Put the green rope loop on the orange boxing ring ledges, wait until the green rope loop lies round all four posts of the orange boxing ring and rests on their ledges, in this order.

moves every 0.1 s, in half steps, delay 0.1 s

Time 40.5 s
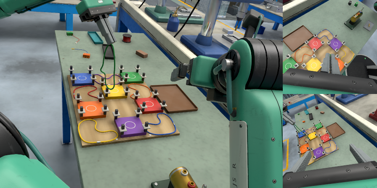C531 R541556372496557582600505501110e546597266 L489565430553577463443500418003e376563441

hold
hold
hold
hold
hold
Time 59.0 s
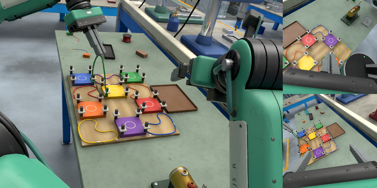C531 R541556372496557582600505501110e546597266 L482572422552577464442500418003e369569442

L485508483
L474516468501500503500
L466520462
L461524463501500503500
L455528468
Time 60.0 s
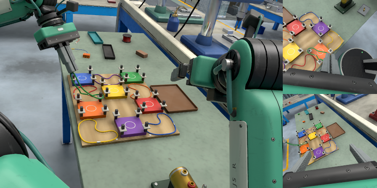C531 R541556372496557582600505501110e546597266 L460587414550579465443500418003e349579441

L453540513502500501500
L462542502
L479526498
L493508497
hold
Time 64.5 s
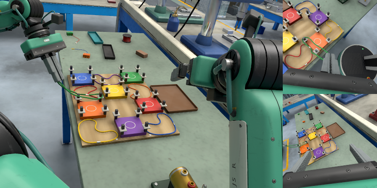C531 R541556372496557582600505501110e546597266 L454594412550580466443500418003e340583439

L499516471502496501500
L496526477499494502500
L494532483499492502500
L494534483500490500500
L497532481501488498500
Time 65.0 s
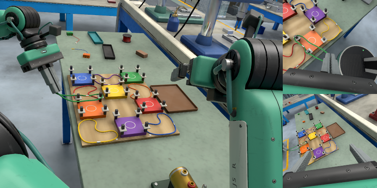C531 R541556372496557582600505501110e546597266 L454601406551580469448500414003e339587438

L501530481500486500500
L504526480500486500500
L503516486
hold
hold
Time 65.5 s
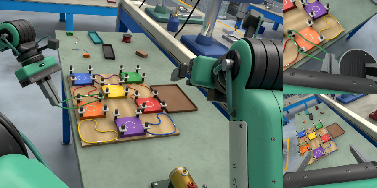C531 R541556372496557582600505501110e546597266 L455607403553580474456500410003e339591436

hold
hold
hold
L513480501500486500500
L525462502500472500500
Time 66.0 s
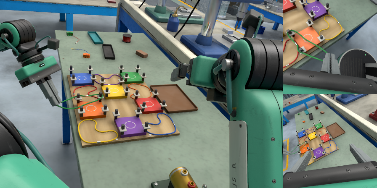C531 R541556372496557582600505501110e546597266 L456606403554580476460500409003e340590436

L532456502501466498500
L532462502499466497500
L535474499499466497500
L538484496501468498500
L538492492501468498500
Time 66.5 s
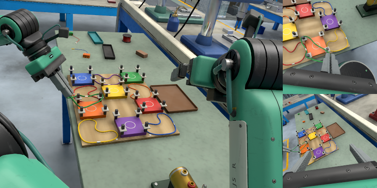C531 R541556372496557582600505501110e546597266 L467597403560580496493500400003e352588438

L537498489501466498500
L530506484501466498500
L523514481501466498500
L514522482500470500500
L509528482500474500500
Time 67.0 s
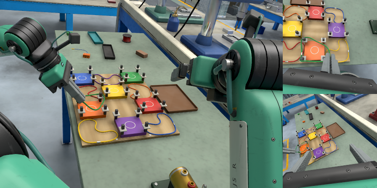C531 R541556372496557582600505501110e546596266 L474600399560579512521500402003e366591435

L506534485502478501500
L503534488502484501500
L499520493500492500500
L497506497
hold
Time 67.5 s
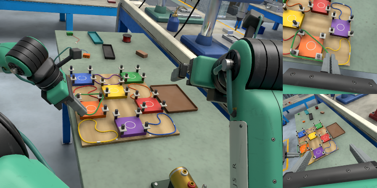C531 R541556372496557582600505501110e546596266 L475607397558579520533500405003e369596432

L498498499
hold
hold
hold
hold
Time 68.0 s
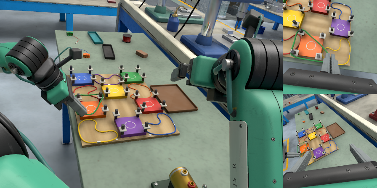C531 R541556372496557582600505501110e546596266 L475607397558579520533500405003e369596432

hold
hold
hold
hold
hold
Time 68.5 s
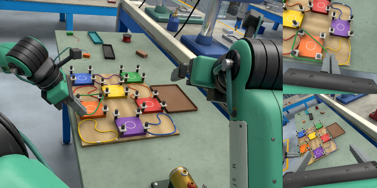C531 R541556372496557582600505501110e546596266 L475607397558579520532500405003e369596432

hold
hold
hold
hold
hold
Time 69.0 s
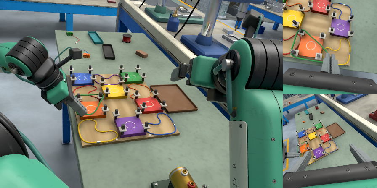C531 R541556372496557582600505501110e546596266 L475607397558579520532500405003e369596432

hold
hold
hold
hold
hold
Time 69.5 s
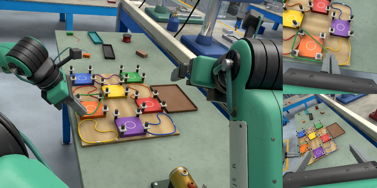C531 R541556372496557582600505501110e546596266 L475607397558579520532500405003e369596432

hold
hold
hold
hold
hold
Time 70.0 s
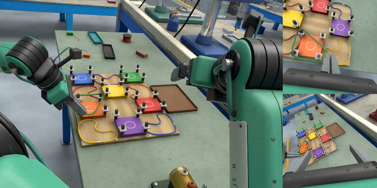C531 R541556372496557582600505501110e546596266 L475607397558579520532500405003e369596432

hold
hold
hold
L500488500500498500500
L503480499500494500500
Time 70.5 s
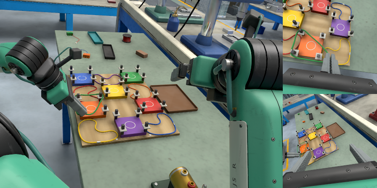C531 R541556372496557582600505501110e546596266 L476606397558579520533500406003e370595432

L511486500501488498500
L521496502501480498500
L525504508501476498500
L522506509503476499500
L513504505501484498500
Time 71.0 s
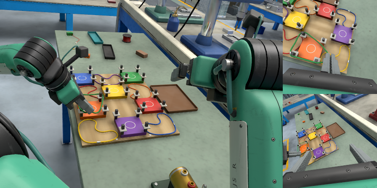C531 R541556372496557582600505501110e546596266 L482606399553579532551500414003e379596429

hold
hold
hold
hold
L503490508500486500500e517480505
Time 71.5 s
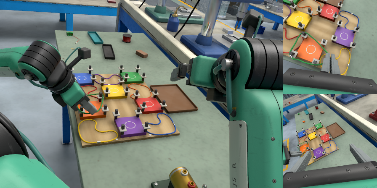C531 R541556372496557582600505501110e546596266 L482606399553578532552500415003e380596428

L508482516500472500500e533458509
L513482521502468501500e539448510
L512484522500468500500e536450508
L514488525501468498500e535452505
L515490526501468498500e533452503
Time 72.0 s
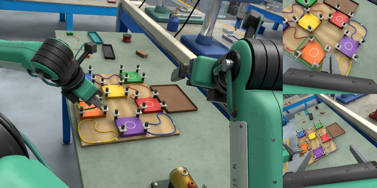C531 R541556372496557582600505501110e546596266 L486602405541578547575500434003e389583431

L515494526501468498500e535454499
L518496525503468499500e536456495
L521502522503470499500e541458491
L524510514501474498500e539464488
L521514511500484500500e527474492
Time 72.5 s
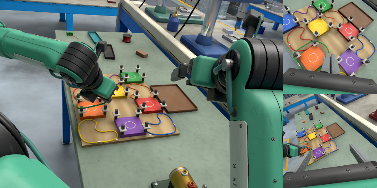C531 R541556372496557582600505501110e546596266 L492603411528577557590500456003e398572430

L517512511e515482495
L510512513501500498500e504484502
L504514512e498488504
L497514514e493486508
L493508512e493486508
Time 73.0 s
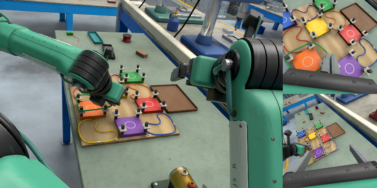C531 R541556372496557582600505501110e546596266 L495608415527577558591500458003e399567430

L493502508e496490505
L495500502
hold
hold
hold
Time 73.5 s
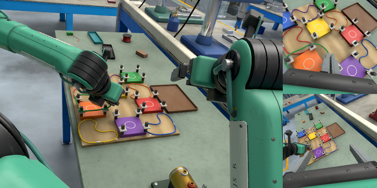C531 R541556372496557582600505501110e546596266 L494608416527577558591500458003e398566431

hold
hold
hold
hold
hold
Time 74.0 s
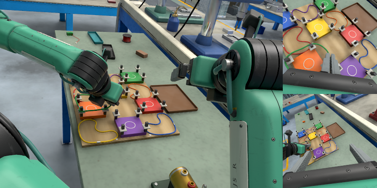C531 R541556372496557582600505501110e546596266 L494608416527577558591500458003e398566431

hold
hold
hold
hold
L498498499500500500521
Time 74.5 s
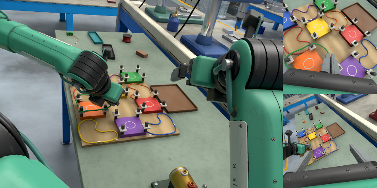C531 R541556372496557582600505501110e546596266 L494608416527577558591500458003e398566431

hold
hold
hold
hold
hold
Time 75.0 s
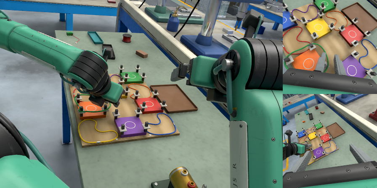C531 R541556372496557582600505501110e546596266 L494608416527577558591500458024e399566431

hold
hold
hold
hold
L496482500
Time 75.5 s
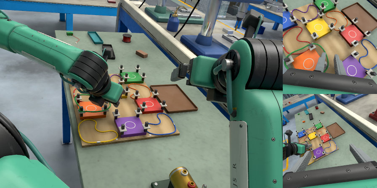C531 R541556372496557582600505501110e546596266 L494608416527577558591500458024e399566431

L496464498500500500503
L499450487e512468498
L501446470500500500507e519440497
L501440455e525442491
L503436445500500500512e530446484
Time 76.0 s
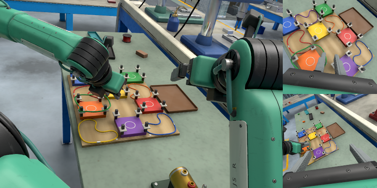C531 R541556372496557582600505501110e546597266 L494596410527577558591500458024e402555430

Re500500500 L503434441e534430479
L503434441498500499504e535416473
L503434441e529412471
L502436442e526414467
L500460463e516444476
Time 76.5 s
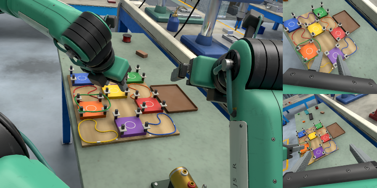C531 R541556372496557582600505501110e546596266 L496579395527577558591500458040e410533423

hold
hold
hold
hold
hold
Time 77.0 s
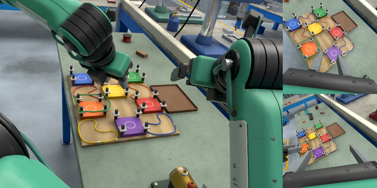C531 R541556372496557582600505501110e546596266 L496577393527577557591500458040e410531422

hold
hold
hold
hold
hold
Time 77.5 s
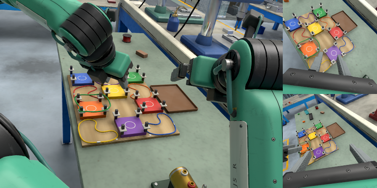C531 R541556372496557582600505501110e546596266 L496577393527577557591500458040e410531422

hold
hold
hold
hold
hold
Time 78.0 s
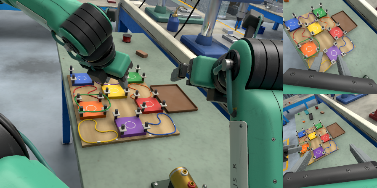C531 R541556372496557582600505501110e546596266 L496577393527577557591500458040e410531422

hold
hold
hold
hold
hold
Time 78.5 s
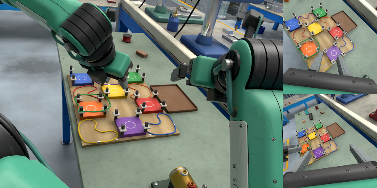C531 R541556372496557582600505501110e546596266 L496577393527577557591500458040e410531422

hold
hold
hold
hold
hold
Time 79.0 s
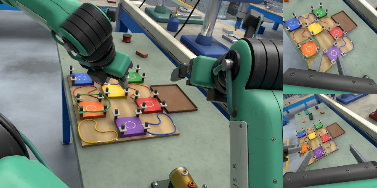C531 R541556372496557582600505501110e546596266 L496577393527577557591500458040e410531422

done
